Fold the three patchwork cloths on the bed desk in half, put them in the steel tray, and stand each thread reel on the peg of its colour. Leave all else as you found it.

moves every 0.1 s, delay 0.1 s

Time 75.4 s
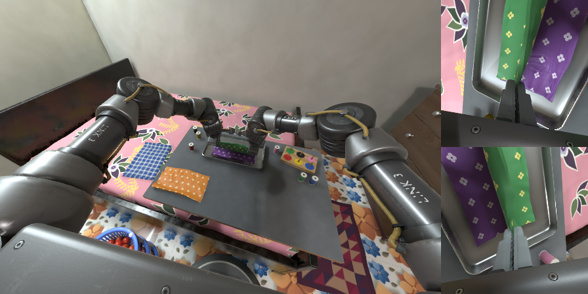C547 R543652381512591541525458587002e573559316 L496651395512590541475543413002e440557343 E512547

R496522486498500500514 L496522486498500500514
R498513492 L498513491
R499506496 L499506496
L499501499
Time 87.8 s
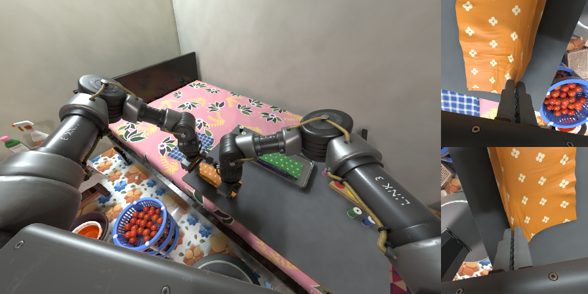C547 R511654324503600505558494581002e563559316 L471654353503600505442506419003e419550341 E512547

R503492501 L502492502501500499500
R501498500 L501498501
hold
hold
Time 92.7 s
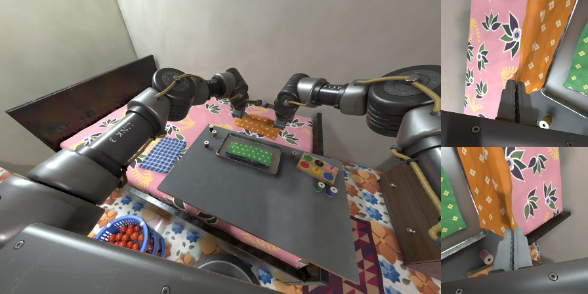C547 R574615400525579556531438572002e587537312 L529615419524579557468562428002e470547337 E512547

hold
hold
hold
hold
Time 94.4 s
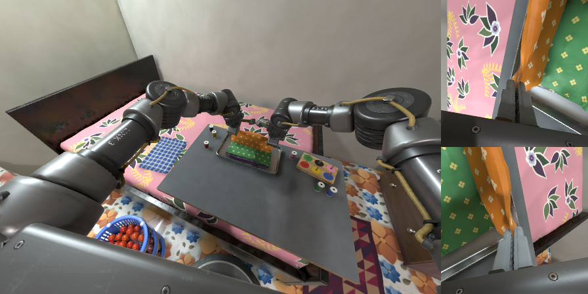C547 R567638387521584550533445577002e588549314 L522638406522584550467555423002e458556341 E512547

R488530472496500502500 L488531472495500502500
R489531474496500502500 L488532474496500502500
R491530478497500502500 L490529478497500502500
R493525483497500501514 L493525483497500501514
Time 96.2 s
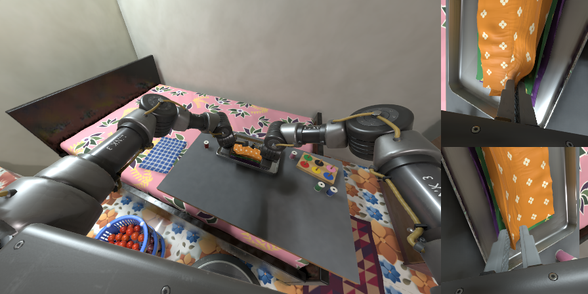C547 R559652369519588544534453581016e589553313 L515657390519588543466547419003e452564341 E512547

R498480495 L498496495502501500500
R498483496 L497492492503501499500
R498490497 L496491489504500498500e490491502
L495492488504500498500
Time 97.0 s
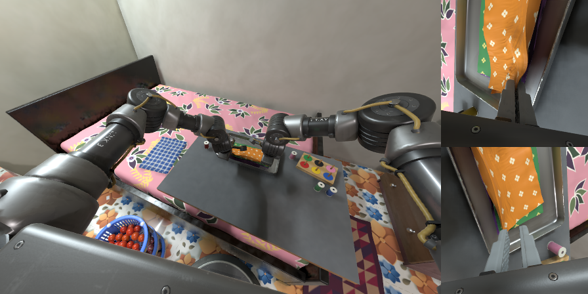C547 R559645367519588543534453581016e590549313 L512653382522583552467556424002e444561342 E512547

L498497493502500499500
hold
R500500500 L500500500501500500500
L500500500
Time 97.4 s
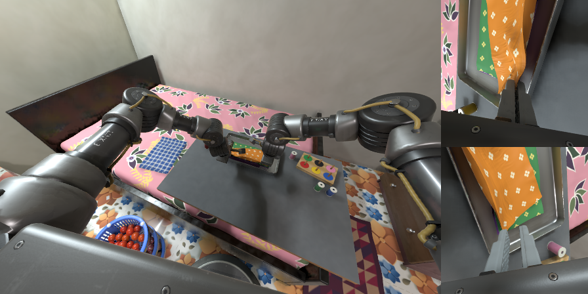C547 R559644367519588543534453581016e590549313 L512652380523581553468558425002e442561342 E512547

hold
hold
L501500503
L502500507501500500500
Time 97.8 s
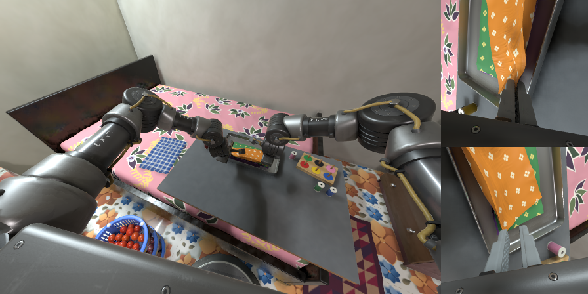C547 R559644367519588543534453581016e590549313 L512652380523581554468559426002e442561342 E512547

L504501512502500499500
L506501516502500499500
L506501518502500499500
L507502518
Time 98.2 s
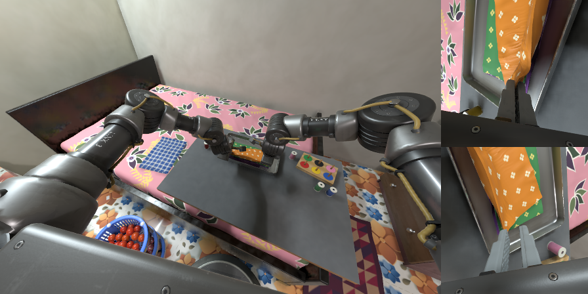C547 R559645367519588543534453581016e590549313 L514653386524580556468560427002e444562342 E512547

L508502517e511502499
L508502517499500500500e513500499
L508502515
L507502513499500501500
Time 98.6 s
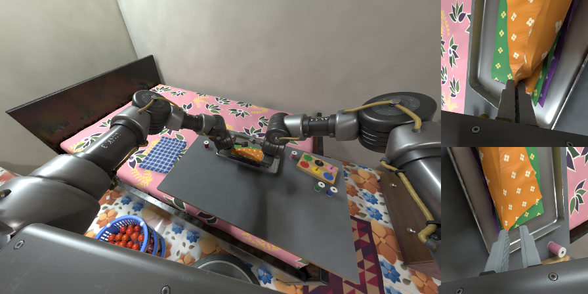C547 R559644367519588543534453581016e590549313 L517653393524580555468560426002e449563341 E512547

L505501509
L503500506
hold
hold
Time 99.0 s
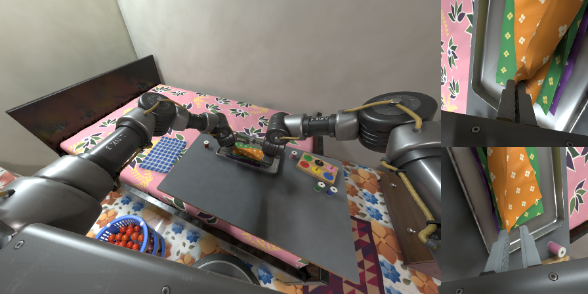C547 R559644367519588543534453581016e590549313 L518654396523581554468559426002e452564341 E512547

hold
R499502502499500501500
R499506504497500502510
R498511508495500503500
R497514510493500503516
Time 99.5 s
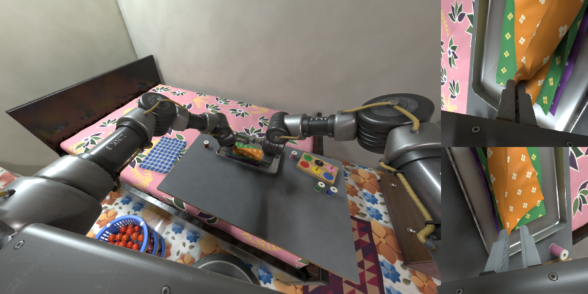C547 R558646369516590540535457583025e590551313 L518653396523581554468559426002e452564341 E512547

R497514510493501503500
R498511509494501503500
R499507506
R499503502
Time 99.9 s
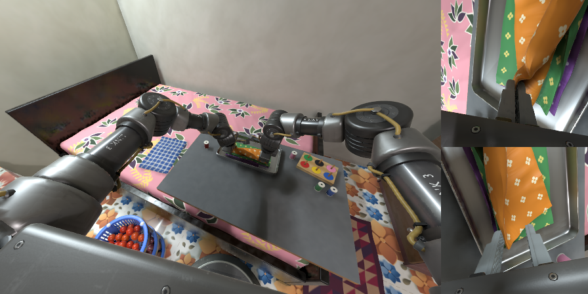C547 R557651372513594532538466586032e586555314 L518654396523581554468559426002e452564341 E512547

R500501500500500500500
hold
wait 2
R500499497
R499499495
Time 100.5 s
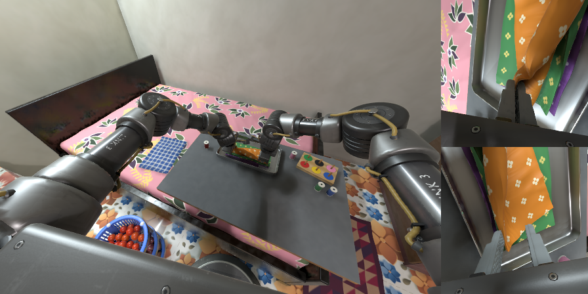C547 R557652372513594532538466586032e586555314 L518654396523581554468559426002e452564341 E512547

R499501494500499500500
R499505495499499500496
R500509497
R500511499500500499485
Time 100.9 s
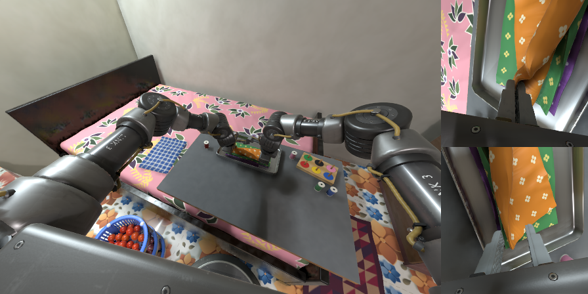C547 R557653370513594531537466587032e587556314 L518653396523581554468559426002e452564341 E512547

R499509499
R498505497500500500491
R499502497
R499502496500500500495
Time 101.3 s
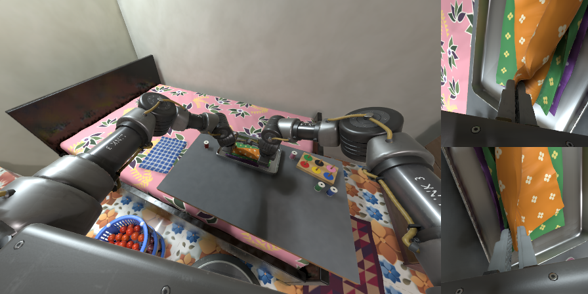C547 R556656369514594531537466587006e586558314 L518654396523581554468559426002e452564341 E512547

R499502497 L500500500
R499501498
hold
R500500499
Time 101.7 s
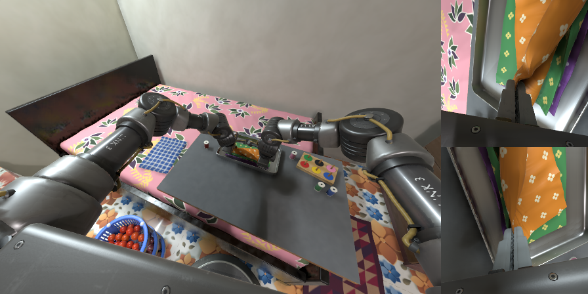C547 R556657368514594531537466587002e586558314 L518654396523581554468559426002e452564341 E512547

Re500498500
hold
hold
hold
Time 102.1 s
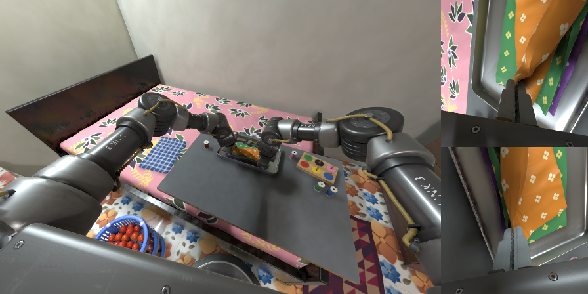C547 R556657368514594531536466587002e586558314 L518653396523581554468559426002e452564341 E512547

R501496503501500500500 L500496500499500500500
R503490506503500499500 L500491501
R507482511505500498500 L501485503498499501500
R509476514506500498500 L502480503497499501500
R511471518506500497500e501480500 L503476505497500501500
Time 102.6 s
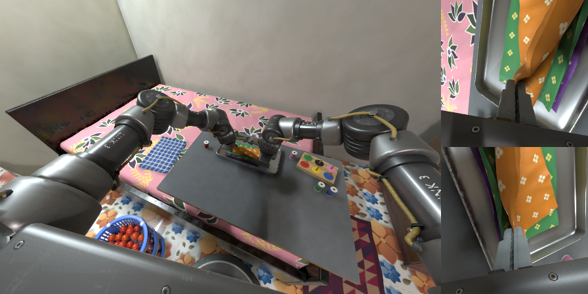C547 R558651372515592536536461585002e588554314 L519649397522582552468557424002e453560341 E512547

R512469520507500497500 L504473509497500501500
R513469522507500497500 L506472512498500501500
R514470524507500497500 L508472515
R514472527507500497500 L510475518
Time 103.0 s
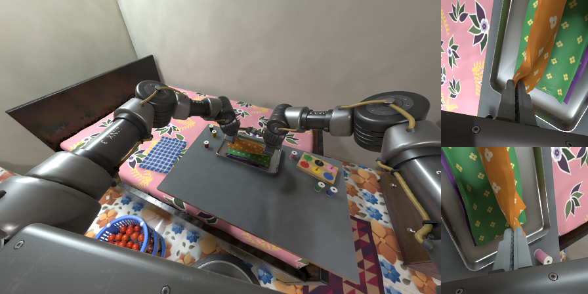C547 R563639380519588544534452581002e589546313 L521638401521584549467554422002e456553341 E512547

R514475529506500497500 L511477523501500500500
R514481531506500497500 L512483528503500499500
R514487531506500498500 L513488530505500498500
R512494526505500498500e491503503 L511494526505500498500
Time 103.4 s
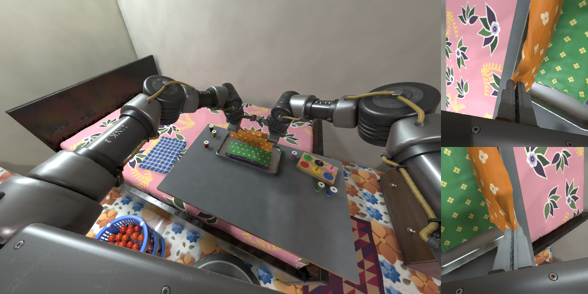C547 R569629393522583551532444576002e587545314 L525630411522583551467556424002e466553339 E512547

R509498520504500498500e491503502 L509498520504500498500
R504500512 L505500512
R501500505 L502500505
hold
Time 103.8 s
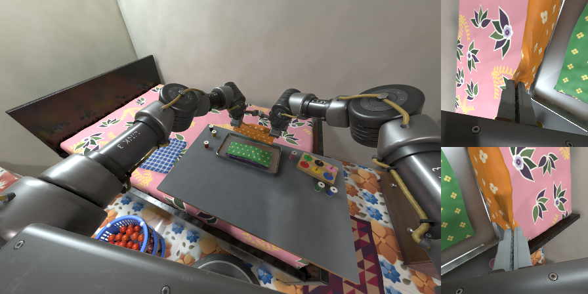C547 R572629400523580555531440574002e584546314 L528629418524581554468559426002e471556336 E512547

hold
L500500500
hold
hold
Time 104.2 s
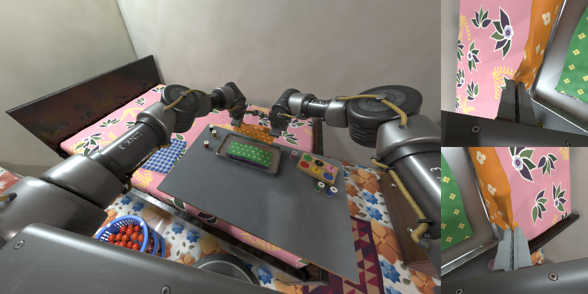C547 R572629400523580555531440574002e584546314 L528629419523580555469559426002e472556336 E512547

hold
hold
R500502498 L500504499501500500500
R499504496501500500500 L499509498
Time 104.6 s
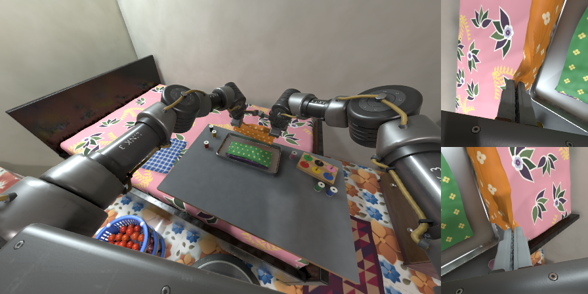C547 R572629400524580555531440574002e584546314 L528629419523580555469560426002e471557337 E512547

R498508494 L499517496
R497511492 L498522494501500499500
R496514490500501500500 L497525490
R494516488501501500500 L495523489e487507503
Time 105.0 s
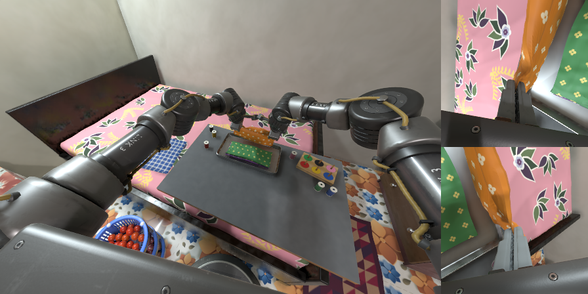C547 R571633397523580556531440573002e585548314 L527637417524580556469560427002e468561337 E512547

R493516485 L494519486501500500500
R492516482502500499500 L492516482502500499500
R491517479502500499500 L491514479502500499500
R489517477502500499500 L490513478503500499500
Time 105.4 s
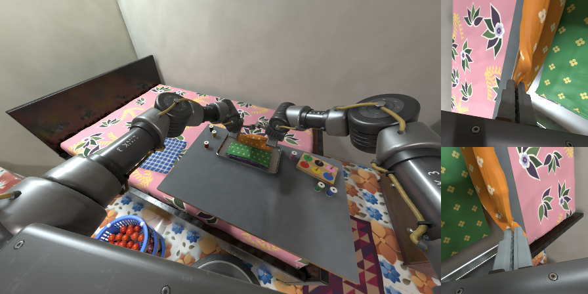C547 R568640391524578557531438572002e587552314 L525645410524578557469562428002e460563340 E512547

R488518476503500499500 L490513478503500498500
R489518476504500498500e498510501 L490513478503500498500
R490519477503500498500e496512501 L491513479503500498500
R490519478503500498500e494512501 L491513481504500499500e487503502
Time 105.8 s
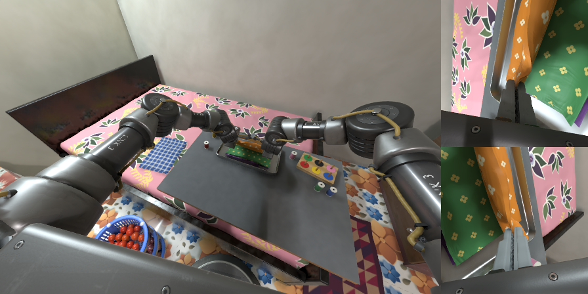C547 R564647381526575560530434569002e587556314 L521650401526575560471566430002e451565341 E512547

R491517480503500499500 L492512483503500499500e489504501
R492515482503500499500e498517499 L493509485503500499500e491506500
R494512485503500499500e502521498 L494509486503500499500e491507499
R495510487503501499500e500518498 L495507488e493505500
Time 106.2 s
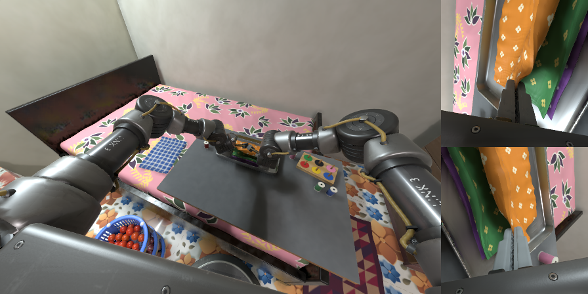C547 R560654373527572563529431567002e586563313 L518655394527572564472569433002e447567341 E512547

R496508491 L497505492502500499500e495503500
R496505494501500499500 L498503495
L498502497
hold
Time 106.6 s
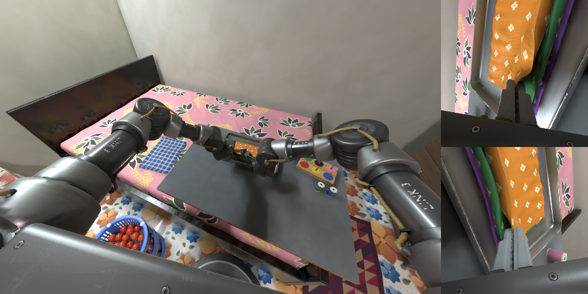C547 R558657369528571565528429565002e585566313 L517657391528571565473571435002e446568341 E512547

hold
L501500500
hold
R500500499500500500510 L500500499500500500510
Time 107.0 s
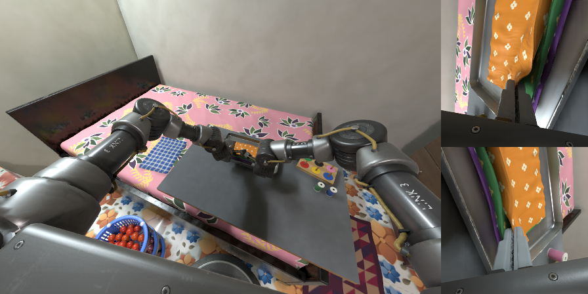C547 R558657369528571565528429565002e585566313 L516657391527571565473571435002e446568341 E512547

L500500500500500500509
hold
hold
hold
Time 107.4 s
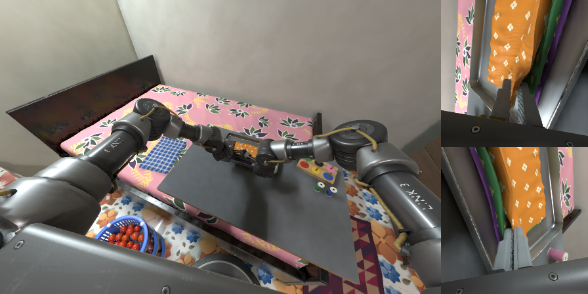C547 R558657369528571565528429565002e585566313 L516657391527571565473571435011e446568341 E512547

hold
hold
hold
R500500500500500500504 L500499499500500500505
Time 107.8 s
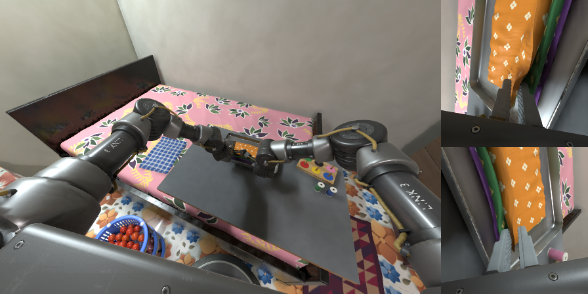C547 R559657369528571565528429565012e585566313 L516657391527571565473571435011e446568341 E512547

hold
hold
hold
R500498499 L499499499
R499496497 L499496497
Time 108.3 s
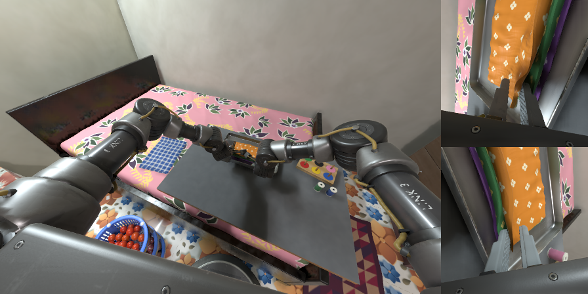C547 R558657369528571565528429565016e585566313 L516657390527571565472571435016e446568341 E512547

R497490494 L497491494
R495484489 L495485489
R496481489496500502500 L495481489496500502500
R497481492491500504500 L497480493491501504500
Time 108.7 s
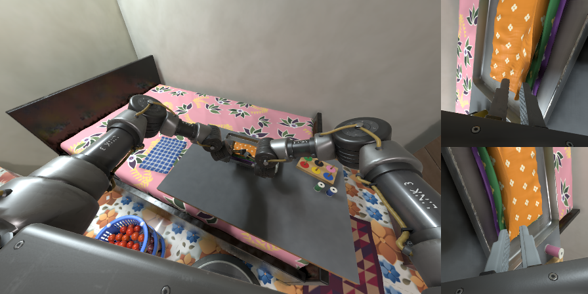C547 R557652365527572564529431566016e587563313 L515652387527572564472569434016e443564342 E512547

R499482497487500506500 L499482497487501506500
R500484499485500506500 L500484500485500507500
R501488500487499505500 L500487500487500506500
R500492500492499504500 L500492499492500503500
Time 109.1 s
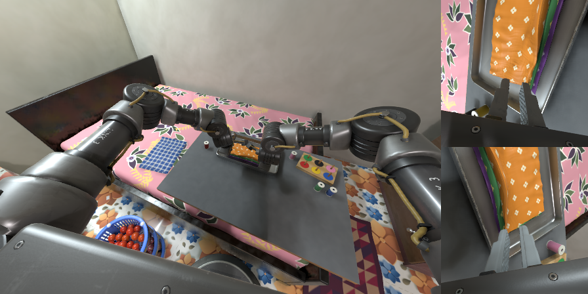C547 R557645364521585549533447578016e591555313 L514645386521585549466553422016e446557342 E512547

Le504493500
hold
hold
hold
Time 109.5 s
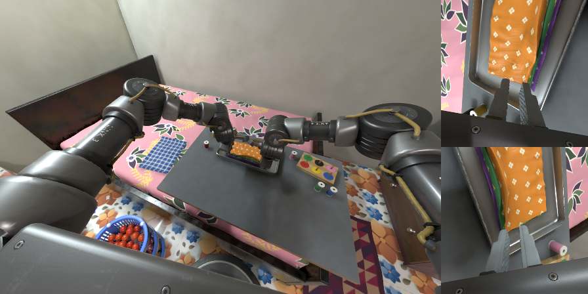C547 R557644365519587546534450580016e593554312 L514644386520586546466551421016e447554342 E512547

hold
R502496497499500500500 L497497501499499500500
R506492492498500500504 L491494501499497499500
R515488482497500501500e519486493 L480493503498493497500
R524487472495500503504e532483488 L469494504496489495505
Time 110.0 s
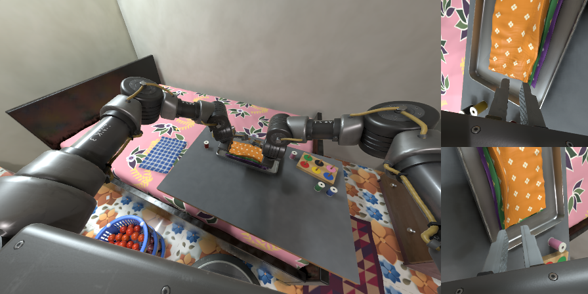C547 R560641361519588544534452581020e596551311 L510642386520587546471550418016e443553342 E512547

R531488463493500503500 L461496505494486493500
R535489458491500504505 L456499506494484492500
R537489456491500504500 L453500506494483492500
R537489456491500504504e543483471 L452500506494484492506
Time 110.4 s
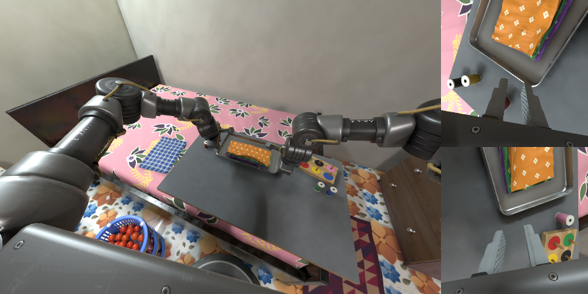C547 R574636344514593534537463585029e615546302 L493641389519588543495545411021e426554342 E512547

R537489456490500503500e540482469 L453500506494484492500
R537489455490500504504e541485464 L452500506493483491500
R536490455490500504500 L453500506493483491500
R536489456491500504503 L453500507494484492506e461501487
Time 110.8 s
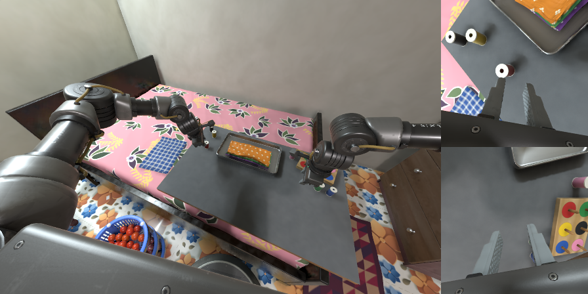C547 R589632326509597521538477590037e632539288 L473641391521590539523535409027e408556337 E512547

R532490462492500503500 L454500506494484492500e467501487
R527492468493500502500 L454500506494484492500e468502486
R517495479495500501500 L453500507494484492500e469502485
R508497490 L453500507494483492506e473501486
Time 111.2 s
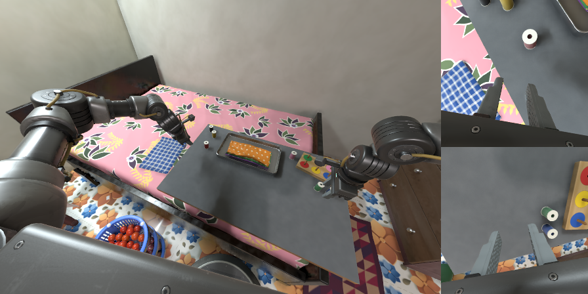C547 R600628313505599512539487591040e643538274 L453641394522590537547523415033e393556331 E512547

R503499497499501500500 L454500507494483492500
L454500507494484492504
L454500506494484492500
L457500506494485492500
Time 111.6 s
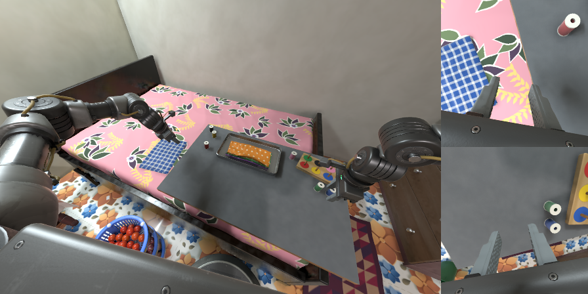C547 R601629312505599511539487591040e644538273 L433642396525591534568509427043e383558325 E512547

L466500505495488494500
L476500503497491496500
L488500502
L496500500
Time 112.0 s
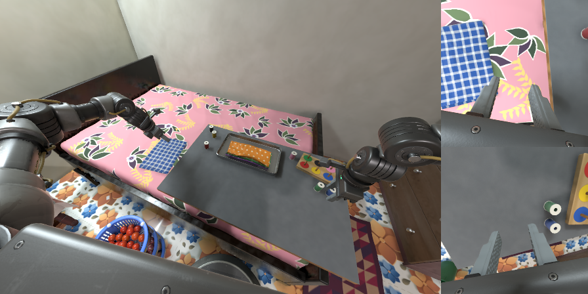C547 R601629312505599511539487591040e644538273 L423642398526591533578501437043e379559322 E512547

L500500500500500500500
hold
hold
B500500498
B500500491
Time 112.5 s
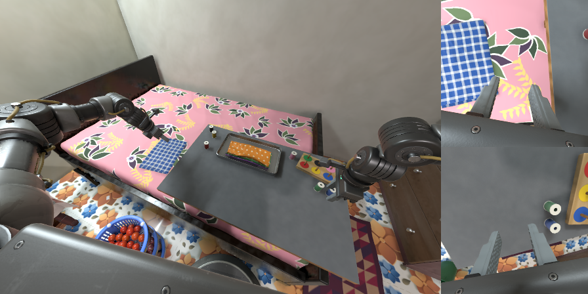C547 R601629312505599511539487591040e644538273 L422642398526591533578500437043e379559322 E512547

B500500480
R501500499 L502499500 B500500469
B500500461
L502499500 B500500452
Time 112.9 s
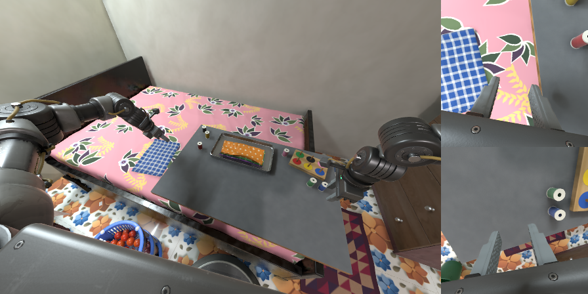C547 R601629312505599511539487591040e644538273 L423642398526591533578500437043e379559322 E512547

R501500499 B500500444
B500500437
L501500500 B500500432
B500500427
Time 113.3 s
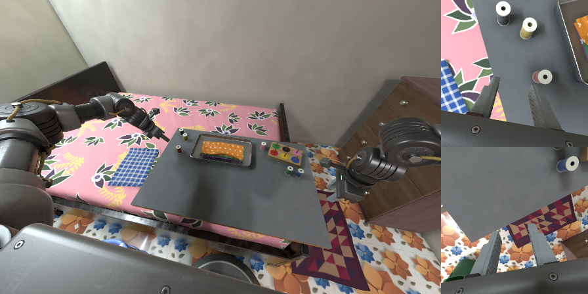C547 R601629312505599511539487591040e643538277 L423642398526591533578500437043e377559318 E512547

L501499500 B500500424
L501499500 B500500420
R501500499 B500500421
B500500421
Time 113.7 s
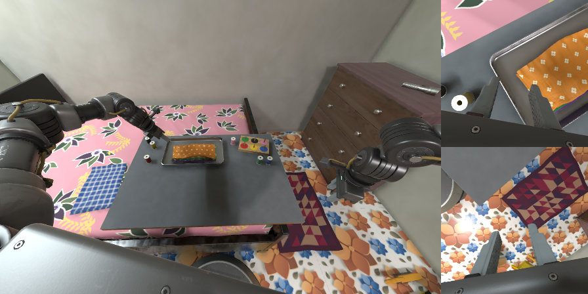C547 R601629312505599511539487591040e644538273 L423642398526591533578500437043e380559322 E512547

B500500424
B500500428
B500500433
R499499500 B500500437
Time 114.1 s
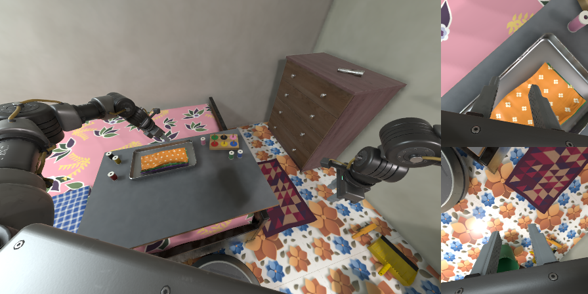C547 R601629312505599511539487591040e643538276 L423642398526591533578500437043e377559319 E512547

L499500500 B500500443
L499500499 B500500451
B500500461
R499500501 L498500499 B500500470
